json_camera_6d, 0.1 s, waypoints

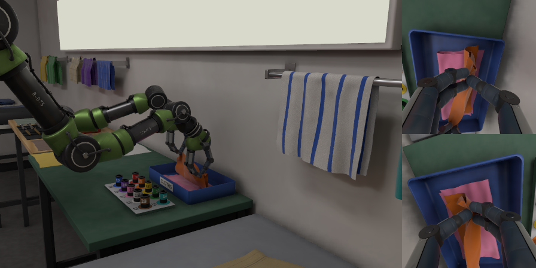R 0 134 1302, 8 97 25, -90 17 -40, 0, tips 0 -4 143, 12 9 145, -12 12 145. L -81 63 1457, 11 95 28, 83 -24 50, 0, tips 0 5 143, 12 -8 145, -12 -7 145. Base. Camera 487, 0 -98 -21
{"right": {"position": [0.000, 0.134, 1.302], "rotation": [0.432, 0.194, -0.881, -0.899, 0.174, -0.402], "gripper": 0.000, "thumb": [0.000, -0.004, 0.143], "index": [0.012, 0.009, 0.145], "middle": [-0.012, 0.012, 0.145]}, "left": {"position": [-0.081, 0.063, 1.457], "rotation": [-0.545, -0.180, 0.819, 0.832, -0.240, 0.500], "gripper": 0.000, "thumb": [0.000, 0.005, 0.143], "index": [0.012, -0.008, 0.145], "middle": [-0.012, -0.007, 0.145]}, "base": [0.000, 0.000, 0.000]}

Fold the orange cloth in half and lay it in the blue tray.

{"right": {"position": [-0.003, 0.139, 1.301], "rotation": [0.432, 0.195, -0.881, -0.899, 0.172, -0.403], "gripper": 0.000, "thumb": [0.000, 0.001, 0.140], "index": [0.012, 0.002, 0.143], "middle": [-0.012, 0.009, 0.143]}, "left": {"position": [-0.087, 0.070, 1.455], "rotation": [-0.537, -0.180, 0.824, 0.836, -0.238, 0.494], "gripper": 0.000, "thumb": [0.000, -0.001, 0.140], "index": [0.012, -0.003, 0.143], "middle": [-0.012, -0.002, 0.143]}, "base": [0.000, 0.000, -0.001]}
